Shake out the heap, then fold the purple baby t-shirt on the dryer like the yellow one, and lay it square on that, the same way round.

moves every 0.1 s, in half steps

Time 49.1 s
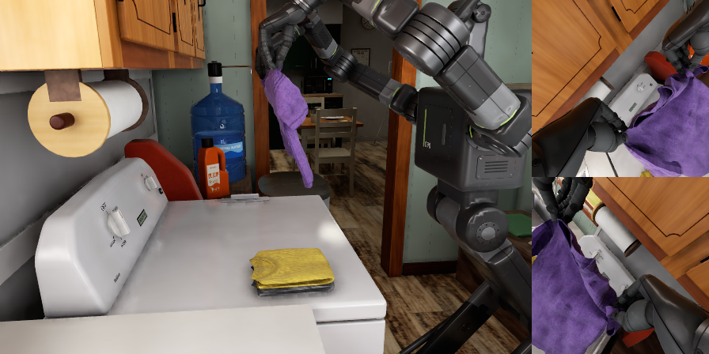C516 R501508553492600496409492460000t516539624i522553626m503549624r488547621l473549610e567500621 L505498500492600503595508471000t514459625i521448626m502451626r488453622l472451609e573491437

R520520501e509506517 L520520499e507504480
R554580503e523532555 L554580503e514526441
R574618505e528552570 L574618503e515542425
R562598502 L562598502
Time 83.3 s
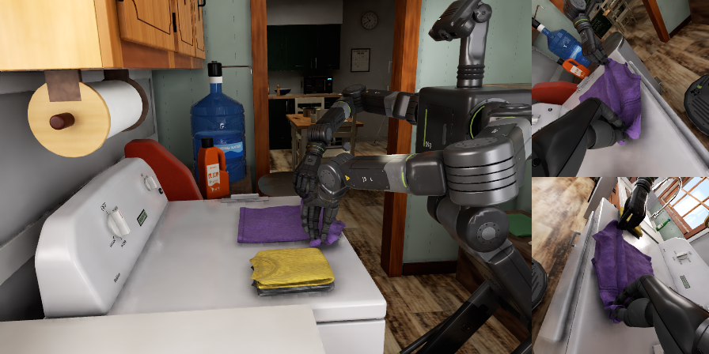C516 R534607569490599504463500407000t516542625i523556627m502549626r488547621l472549609e588533650 L534606488489599499513500401000t515458626i522446627m502450626r488453622l472451609e583542403

hold
R502498500
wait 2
R502500498 L502500500
R500502498 L502502500
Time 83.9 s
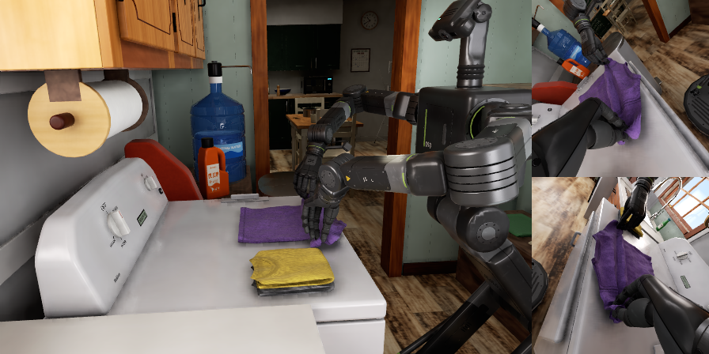C516 R534607569490599504463500407000t516542625i523556627m502549626r488547621l472549609e588533650 L534607488489599499513500401000t515458626i522446627m502450626r488453622l472451609e583543403

R500506496 L502506500
R502508496 L502508502
R502510496 L500510504
R502510494 L500508504
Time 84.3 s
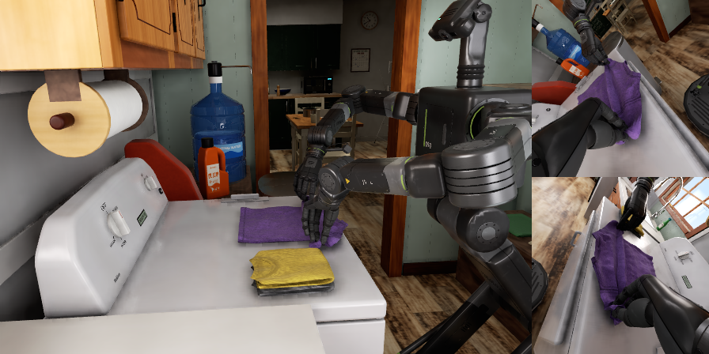C516 R534609568490599504463500407000t516542625i523556627m502549626r488547621l472549609e587534650 L534609489489599499513500401000t515458626i522446627m502450626r488453622l472451609e583543403

R502506494 L502506502
R502504496 L502504500
L502502500
hold
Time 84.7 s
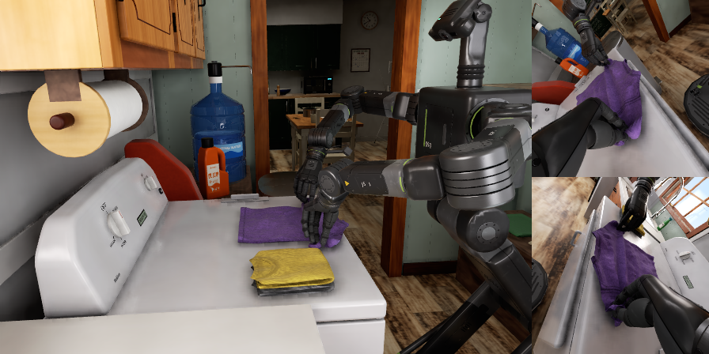C516 R534610568490599504463500407000t516542625i523556627m502549626r488547621l472549609e586534649 L534610489489599499513500401000t515458626i522446627m502450626r488453622l472451609e582544403

hold
hold
R500498500498500500500 L502492500
L502482502
R502498502496500502500 L502472506
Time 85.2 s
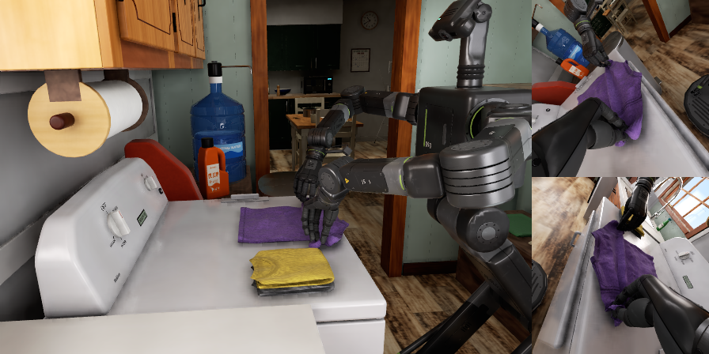C516 R534610568490599503463499407000t516542625i523556627m502549626r488547621l472549609e586534650 L534608490489599499513500401000t515458626i522446627m502450626r488453622l472451609e582544403

R502498502494500504500 L502468508
R502498502494500504500 L501464514498500500500
R502498502494500504500 L501464518e485476511
R502498502492500504500 L501464524496500500500
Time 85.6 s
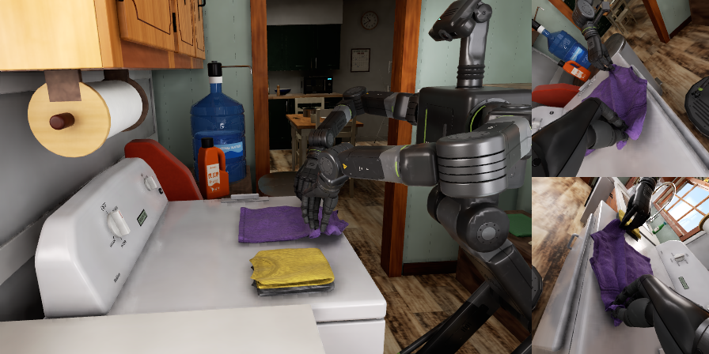C516 R534610568488599498463493407000t516542625i523556627m502549626r488547621l472549609e588535651 L534600493489599498513499401000t515458626i522446627m502451626r488453622l472451609e581540405

R502498500492500504500 L500464528494500500500
R502498500494500502500 L500468532494500500500
R502498500494500502500 L498472534496500500500
R500498500494500504500 L498478536494500498500
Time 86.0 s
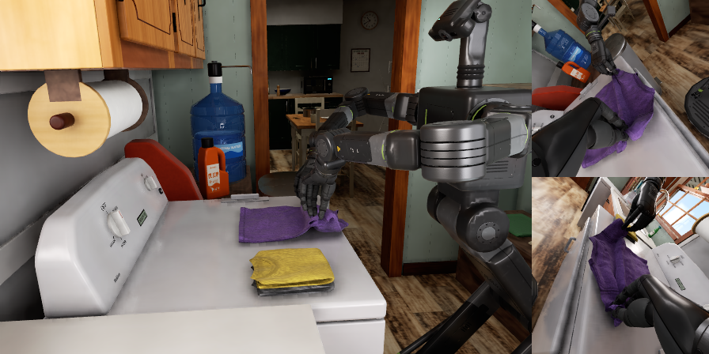C516 R534610568486599493463488408000t516542625i523556627m502549626r488547621l472549609e591536652 L534594500490599493513495401000t515458626i522446627m502451626r488453622l472451609e575536410

R502498500492500504500 L498482538492500500500
R502498502492500504500 L500484540492500500500
R502498502492500504500 L499486542492500500500
R502498500492500504500 L499490544492500500500
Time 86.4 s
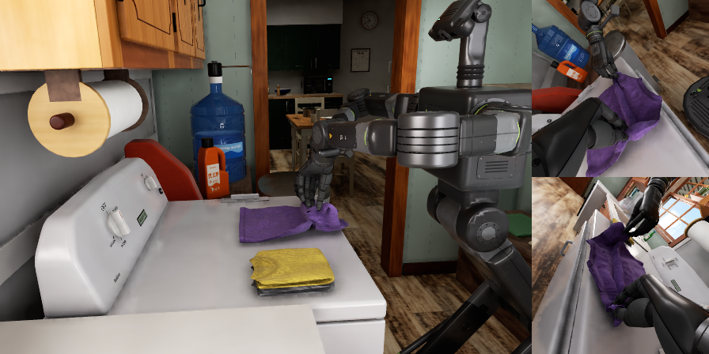C516 R534610568483598487464481409000t516543625i523556627m502549626r488547621l472549609e593537653 L533591509491599487513488402000t515458626i522446627m502451626r488453622l472451609e568532418

R502498498492500504500 L499494542492500500500e469480548
R502498498494500504500 L499500542492500500500
R502496498494498504500 L497502542492500500500
R504496498492498502500 L500508540492500500500
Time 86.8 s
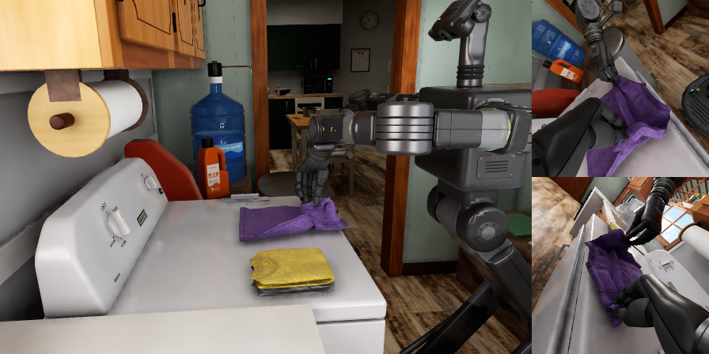C516 R534609568481596481465476410000t516543625i523556627m502549626r488547621l472549609e595538654 L533592518492598481513482402000t515458626i522446627m502451626r488453622l472451609e562529429

R502498500492500502500 L500512540494500500500
R502498500492500504500 L500514538494500500500
R502498498492500504500 L500516536494500500500
R504498498494500504500 L500518536494500500500
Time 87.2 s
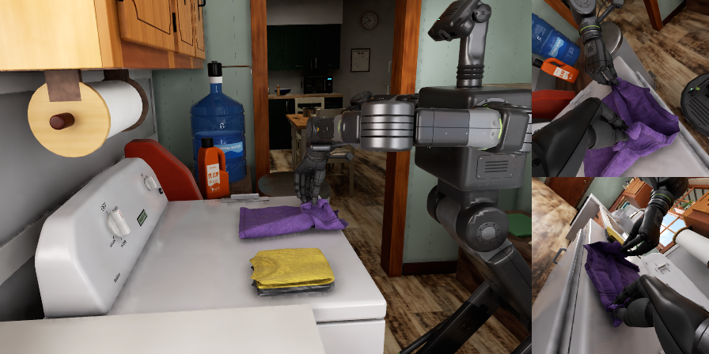C516 R534609568479595475465469411000t516543625i523557627m502549626r488547621l472549609e597540655 L532596526492597476513477404000t515458626i522446627m502451626r488453622l472451609e557530439

R502498498494500504500 L500522534494500500500e485500547
R502498498492500504500 L500526532494500500500
R502498500492500504500 L498526528494500500500
R502498500494500502500 L501528524496500500500
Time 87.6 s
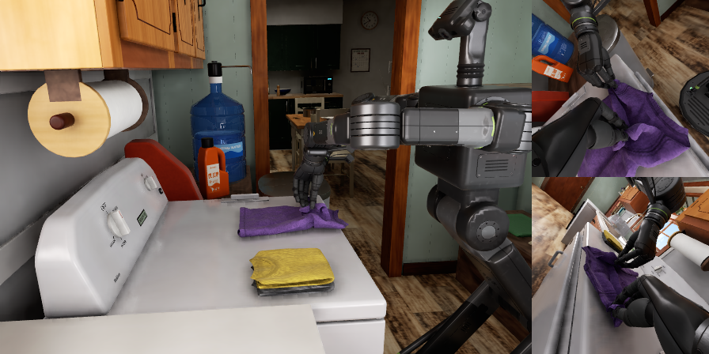C516 R534609568477593470466464413000t516543625i523557627m502549626r488547621l472549609e599542656 L532601533493596471513472405000t515458626i522446627m502451626r488453622l472451609e554531449

R502496498494500502500 L501526518496500502500
R502498496496500502500 L501520512
R502498498498500502500 L502514508
R502498498498500502500 L502506502500500500500
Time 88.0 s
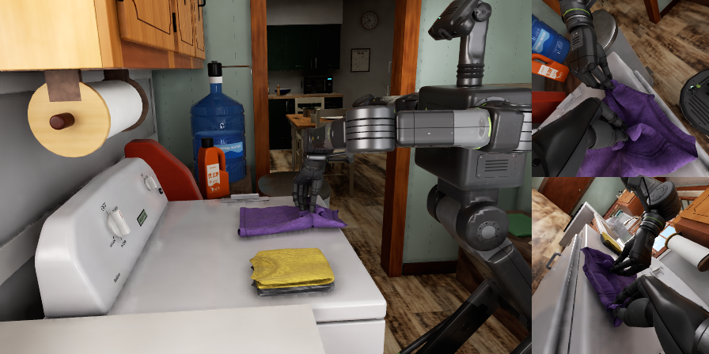C516 R534609568476592468466461414000t516543625i523557627m502549626r488547621l472549609e601543656 L532606536493595470513471405000t515458626i522446627m502451626r488453622l472451609e553534453

hold
hold
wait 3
R502496496
hold
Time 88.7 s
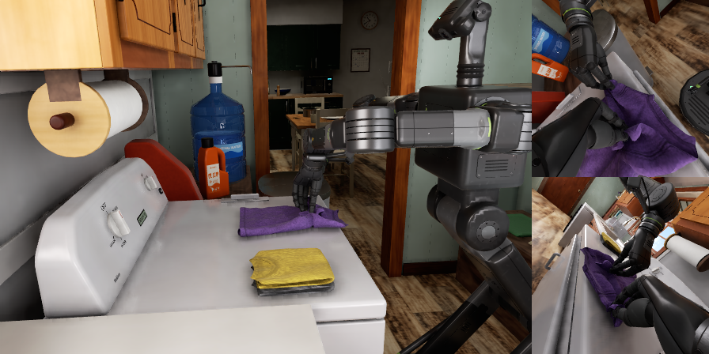C516 R534609568476591467466461414000t516543625i523557627m502549626r488547621l472549609e601544656 L532606536493595470513471405000t515458626i522446627m502451626r488453622l472451609e553534454

hold
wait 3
L502500496
L502500494
L503498490
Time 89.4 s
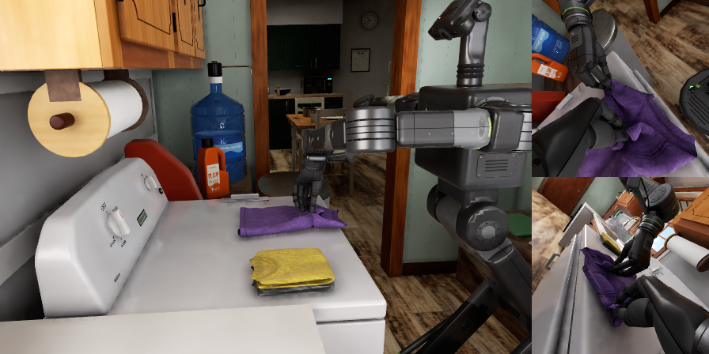C516 R534609568476591467466461414000t516543625i523557627m502549626r488547621l472549609e601544656 L532606536493595470513471405000t515458626i522446627m502451626r488453622l472451609e553534453

L503498488
L503500486
L505502486
L505502486
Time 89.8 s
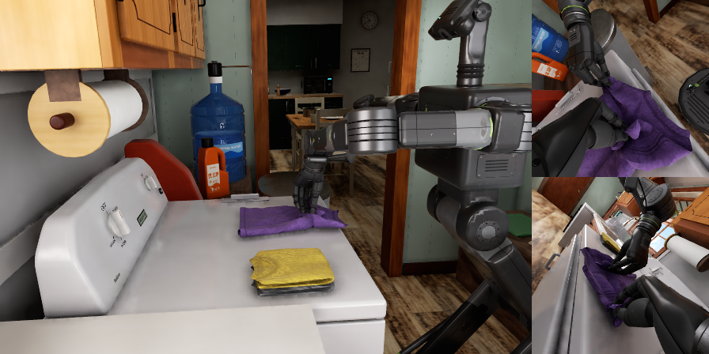C516 R534609568476591467466461414000t516543625i523557627m502549626r488547621l472549609e601544656 L532606533493595470513471405000t515458626i522446627m502451626r488453622l472451609e553534451

L503502488
L503502488
L503504490
L502504492
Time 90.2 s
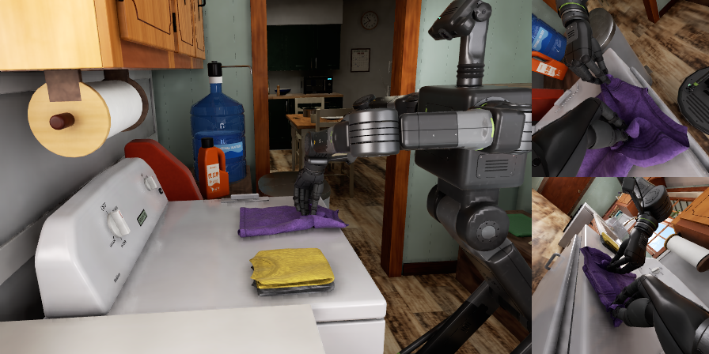C516 R534609568476591467466461414000t516543625i523557627m502549626r488547621l472549609e601544656 L532607531493595470513471405000t515458626i522446627m502451626r488453622l472451609e554535449

L502502494
hold
L502500496
hold
hold
L502498498
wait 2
L502498500t504464483i496523490m503508495r500497500l500498500
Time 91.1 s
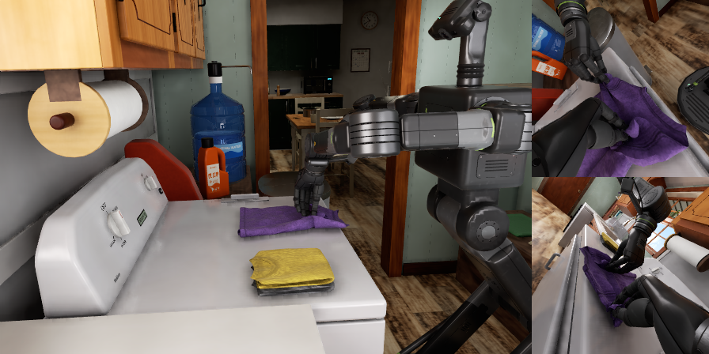C516 R534609568476591467466461414000t516543625i523557627m502549626r488547621l472549609e601544656 L532608531493595470513471405000t515458626i523446627m502451626r488453622l472451609e554535448

L502498502t502486493i498508496m502498498r499491501l499493501
L502498502t500509498i498492498m502487499r499479502l499483501
L502498502t500515499i498492498m501488500r500485500l501486500
L502498504t501519499i499486499m501485500l501489499
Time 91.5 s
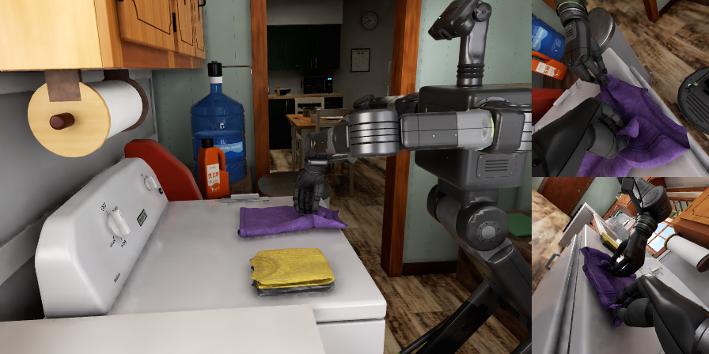C516 R534609568476591467466461414000t516543625i523557627m502549626r488547621l472549609e601544656 L532608532493595470513471405014t515467624i521439625m504438625r487435622l472435610e554535449

L502498504t500512500i500491500m501492500r501496499l501494499
L502498502t500504500i500496500
L502498502
L502496502t500499500m500501500
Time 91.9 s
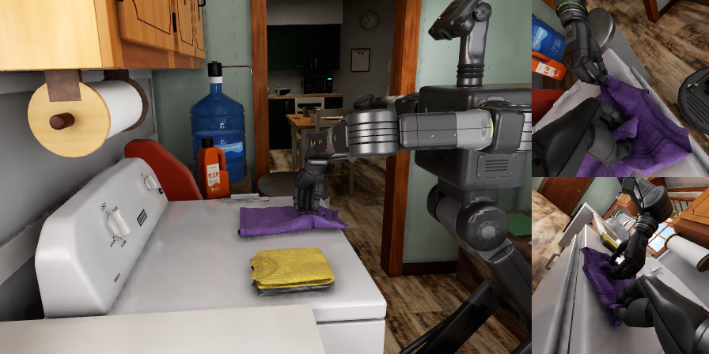C516 R534609568476591467466461414000t516543625i523557627m502549626r488547621l472549609e601544656 L532608533493595470513471405028t515475624i521432625m505432625r488432622l473430609e553535450

L500496502t500495500r500504500l500504500
L500496502t500491499i500502500
Lt501488497i500505499m500502499
Lt500492498r500502500l500502500
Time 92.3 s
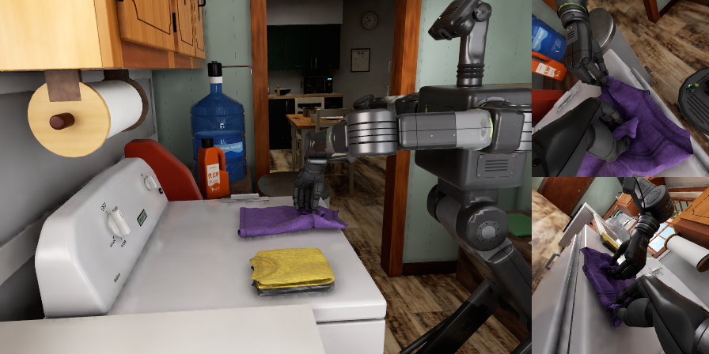C516 R534609568476591467466461414000t516543625i523557627m502549626r488547621l472549609e601544656 L532608533493595470513471405014t516464622i521436624m505434624r488436622l473434609e553535451

Lt500499500i500502500r500502500l500502500
Lt499504502i500498501m499500501
Li500498501l500501500
L502492502t500504501i500498501r500499500l500499500
L502484506t500508500i500495500m500496500r500494500l500494501
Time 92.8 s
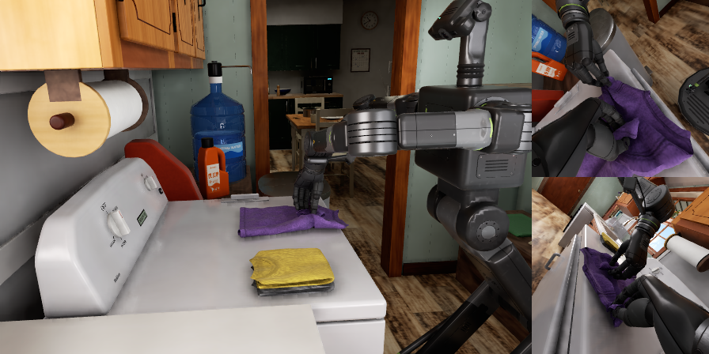C516 R534609568476591467466461414000t516543625i523557627m502549626r488547621l472549609e601544656 L532607534493595470513471405019t515468624i521434626m504434625r488437622l472435609e553535451

L502472508502500500500t500512501i500492500m500492500r500490500l500489500e500480506
L500460508504500500500t500511501i500493500m500492500r500490500l500489500
L496448500510500501500r500493500
L491440489516500501500t500503500
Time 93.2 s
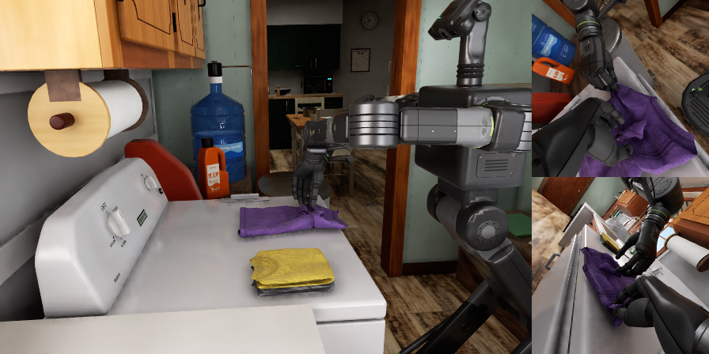C516 R534609568476591467466461414000t516543625i523557627m502549626r488547621l472549609e601544656 L531598535493596475513476404039t515480625i521426625m504426625r488426622l472423609e554531450

L485444481518498503500
L483458477516498503500
L480466469514496501500
L478472461512494501500
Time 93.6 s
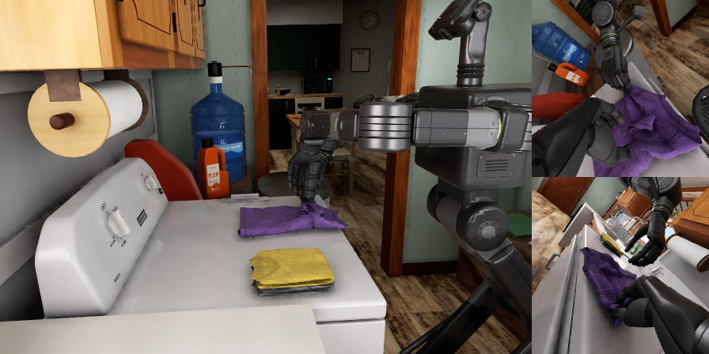C516 R534609568476591467466461414000t516543625i523557627m502549626r488547621l472549609e601544656 L527589530492599486515487402039t515480625i521426625m504425625r488425622l472423609e556530441

L475476452510494501500
L473478444510494501500
L470482438510494501500e523504449
L470484436510494501500e525502451
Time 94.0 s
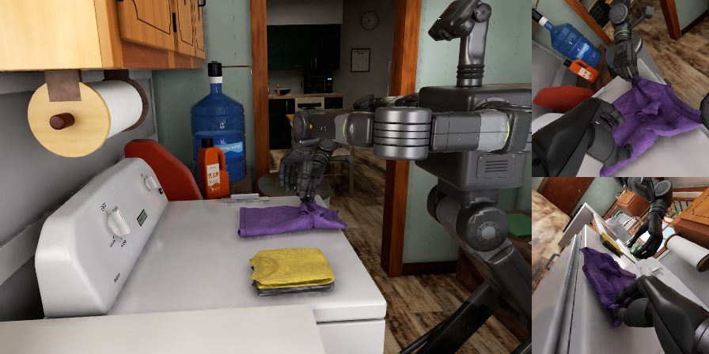C516 R534609568476591467466461414000t516543625i523557627m502549626r488547621l472549609e601544656 L520586518492599493520495402039t515480625i521426625m504425625r488425622l472423609e561531430

L468486438510494501500
L467488442510494501500
L467496446508494502500
L467496450506496504500
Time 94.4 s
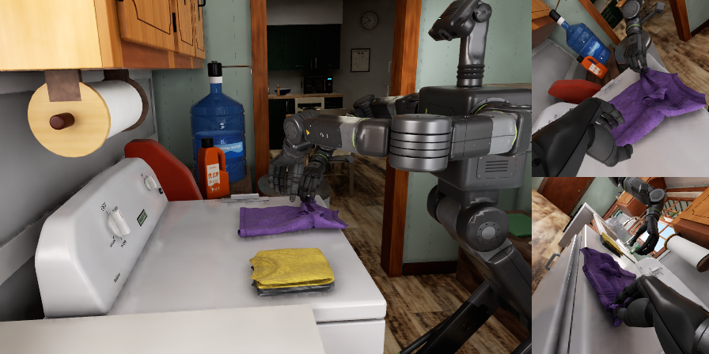C516 R534609568476591467466461414000t516543625i523557627m502549626r488547621l472549609e601544656 L513584507490600499524501403039t515480625i521426625m504425625r488425622l472423609e566534421

L465498454502496504500
L461500456500494506500
L461502458500494506500
L459504457502494506500
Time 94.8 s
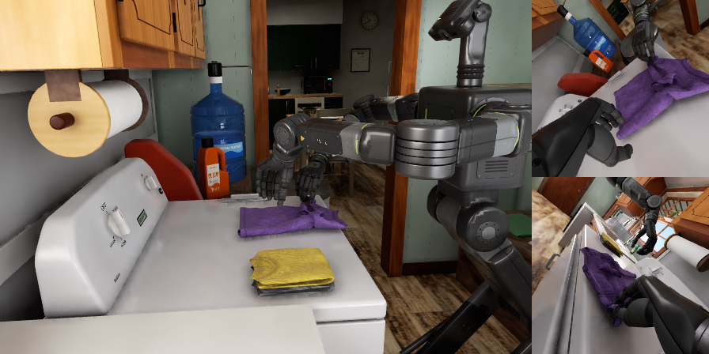C516 R534609568476591467466461414000t516543625i523557627m502549626r488547621l472549609e601544656 L504584498487599499528503404039t515480625i521426625m504425625r488425622l472423609e568536418

L460506462502494506500
L462506464500494506500e502502498
L470506472500496506500
L475504478
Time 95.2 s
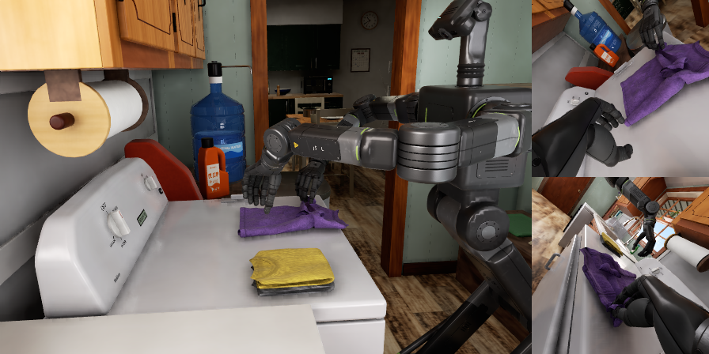C516 R534609568476591467466461414000t516543625i523557627m502549626r488547621l472549609e601544656 L496586491483599499531505405040t515480625i521426625m504425625r488425622l472423609e568538418

L487504487500498502500
hold
hold
hold
hold
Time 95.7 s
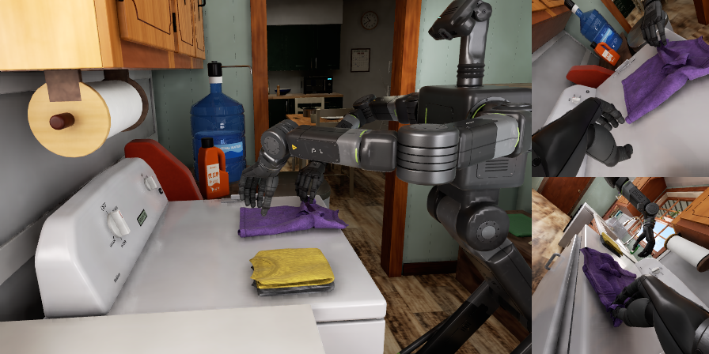C516 R534609568476591467466461414000t516543625i523557627m502549626r488547621l472549609e601544656 L495586490482598499532505405040t515480625i521426625m504425625r488425622l472423609e568538418

R502490496504498498500
R502480494508498496500
R501470490512496495500
R501466486516494495500
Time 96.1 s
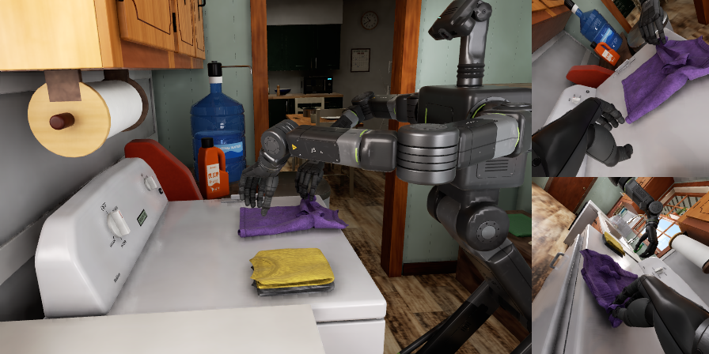C516 R534605567479594473468468411000t516543625i523557627m502549626r488547621l472549609e599541656 L495586490482598499532505405040t515480625i521426625m504425625r488425622l472423609e568538418

R501462480520492493500e469466490
R503460476522492493500m503489494e461460486
R502462470522492493500
R502466464520490493500
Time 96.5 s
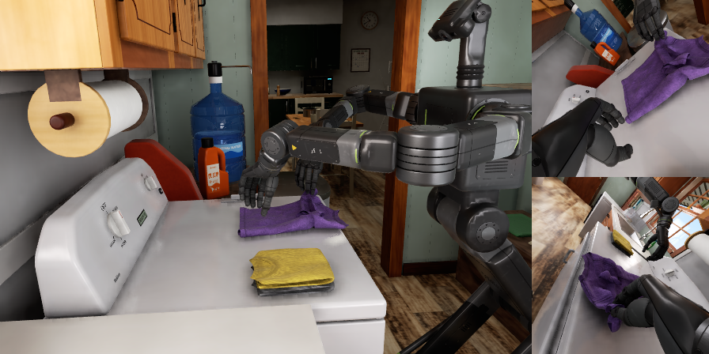C516 R534598562485598487472484405000t519542625i524557627m507550627r488547621l472549609e591533652 L495586490482598499532505405040t515480625i521426625m504425625r488425622l472423609e568539418

R505470458520490493500 L502496498
R505478456522490495500
R503484452522488495500
R503490450520488495500
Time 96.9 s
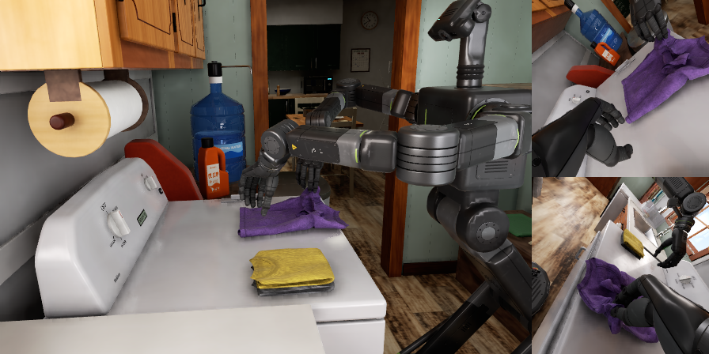C516 R535594553490599502480500402000t520542625i524557627m508550627r488547621l472549609e579526644 L495586490482598499532505405040t515480625i521426625m504425625r488425622l472423609e568539418

R503498452520488495500
R503506452518488497500e442472438
R503514454518490499500
R503520458518490499500
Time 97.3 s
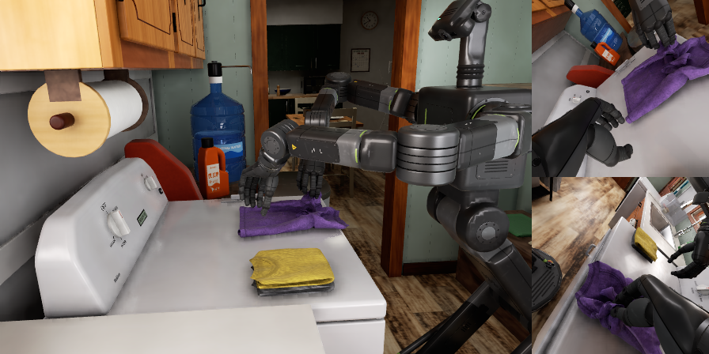C516 R535596544491598516488515402000t520542625i524557627m508550627r488547621l472549609e566520631 L495586490482598499532505405040t515480625i521426625m504425625r488425622l472423609e568538418

R504526462516490497500
R504530466514490499500
R506530474512490501500
R505528482510492501500
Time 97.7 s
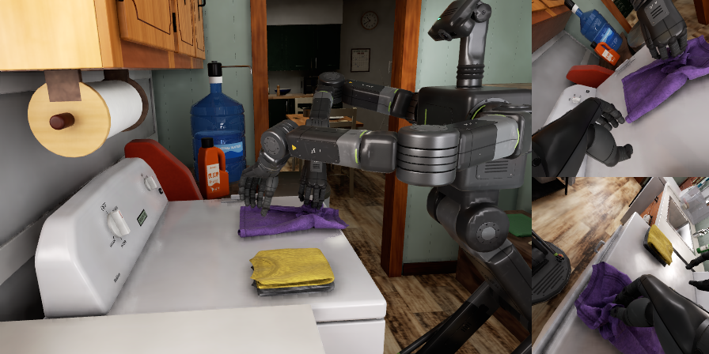C516 R535603538491596525495525403000t520542625i524557627m508550627r488547621l472549609e558520620 L495586490482598499532505405040t515480625i521426625m504425625r488425622l472423609e568538418

R503524488506494500500
R502518494504496500500
R504510498
hold
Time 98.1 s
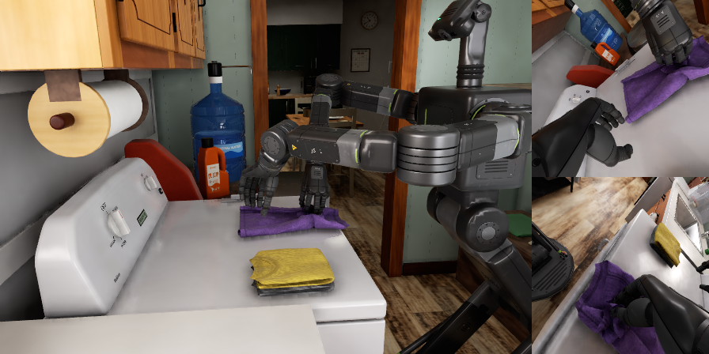C516 R535606537490596528497527404000t520542625i524557627m508550627r488547621l472549609e556522616 L495586490482598499532505405040t515480625i521426625m504425625r488425622l472423609e568538418

R502498500500500500500
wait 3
R502500500
R500502500
R500504498e496500492
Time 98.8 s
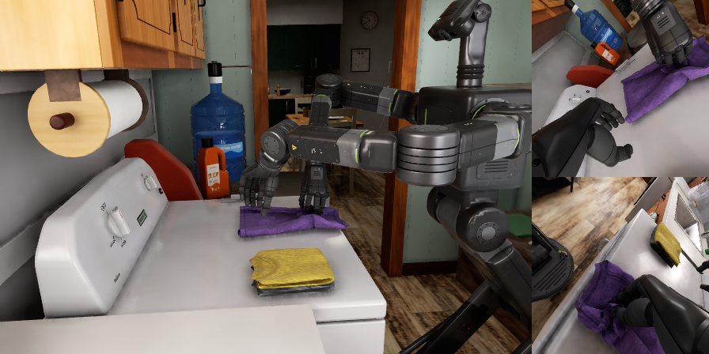C516 R535607537490596528497527404000t520542625i524557627m508550627r488547621l472549609e555522615 L495586490482598499532505405040t515480625i521426625m504425625r488425622l472423609e568538418

R500506498e496498492
R502506498
R502506496
R502506498
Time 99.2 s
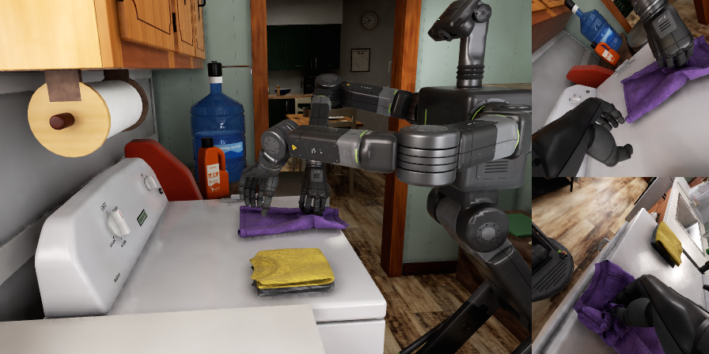C516 R535608536490596528497527404000t520542625i524557627m508550627r488547621l472549609e555522614 L495586490482598499532505405040t515480625i521426625m504425625r488425622l472423609e568539418

R500504498
hold
hold
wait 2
R502500500t500533483i496480491m497490494r500502501l500502500
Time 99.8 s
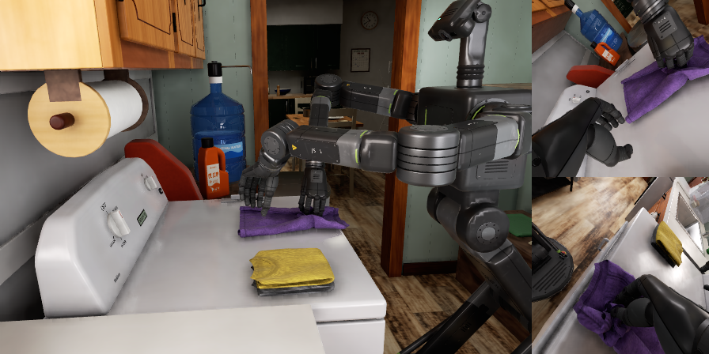C516 R535609536490596528497527404000t520542625i524557627m507550627r488547621l472549609e554522614 L495586490482598499532505405040t515480625i521426625m504425625r488425622l472423609e568539418

R502498498t497513493i497493496m497501497r499510501l499508501
R502498496t496491498i498506498m499512500r500516501l499514501
R502498496t497484500i499509499m500516500r500516500l500516500
R502496496t497481500i499510499m500515500r501510499l501510499
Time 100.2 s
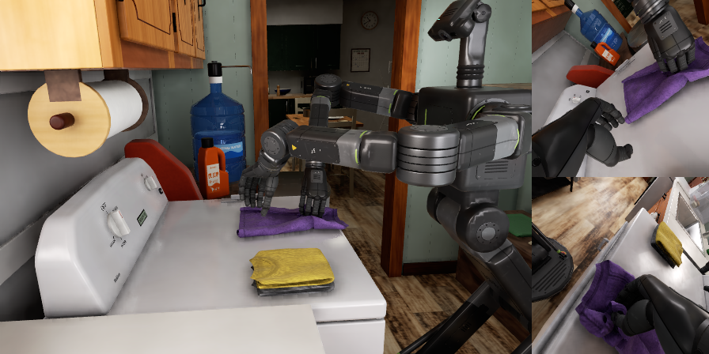C516 R535608535490596528498528404016t516532624i521564625m505562625r487563622l472565610e554522613 L495586490482598499532505405040t515480625i521426625m504425625r488425622l472423609e568539418

R502496496t498489500i499506500m499512499r500506499l501507499
R502496494t500497500i500502500m499504500
R502496494m500500501
R502496496t500503500i500501500m500501500r500499500l500499500
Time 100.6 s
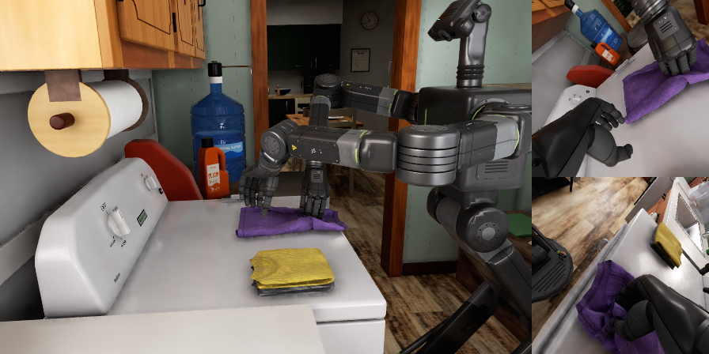C516 R535608534490596528497527404027t515526624i521568625m504568625r487567621l472569609e554522612 L495586490482598499532505405040t515480625i521426625m504425625r488425622l472423609e568539418

R502496496t500507499i500499500m500500499r500497500l500497500
R502496498t501511498i500496499m500499499
hold
Rl500499500
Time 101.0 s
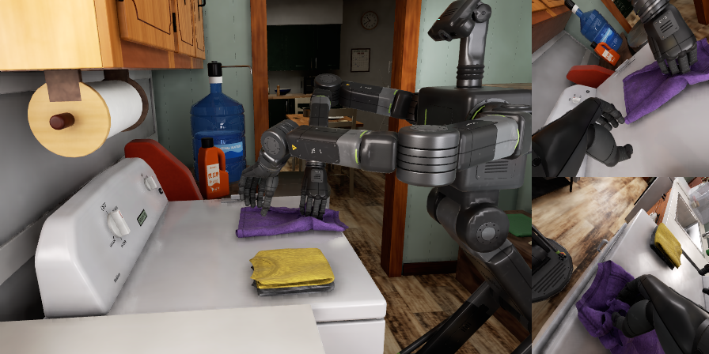C516 R535608533490596528497527404015t516536622i521564624m504568624r487564621l472567609e554522612 L495586490482598499532505405040t515480625i521426625m504425625r488425622l472423609e568539418

Rt499500500r500499500l500498500
Rt499497501i500501501
Rt499496501m500500501r500499500
R502498502t500496501i500501501
R502498504r500499500l500499500
